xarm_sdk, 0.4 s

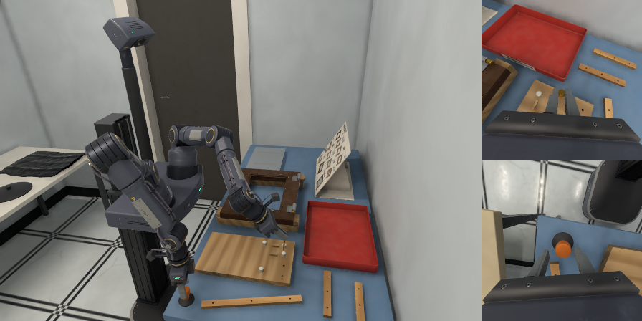R 297 -437 64, 0 1 -100, -26 96 1, 50. L 602 -206 141, 61 22 -76, 33 -94 0, 12. Base. Camera 705 -1111 907, -24 86 -45, 97 24 -5
right.set_servo_cartesian([297.5, -437.1, 63.9, 179.6, 0.1, -164.7])
right.set_gripper_position(388)
left.set_servo_cartesian([602.3, -205.6, 141.1, -179.8, -40.2, 19.3])
left.set_gripper_position(90)
base.move(0.0, 0.0, 0.0)

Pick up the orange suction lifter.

right.set_servo_cartesian([294.9, -437.0, 57.3, 179.7, 0.0, -164.7])
left.set_servo_cartesian([602.2, -161.6, 142.7, -179.9, -26.7, 30.4])
left.set_gripper_position(1)
base.move(0.0, 0.1, 0.0)
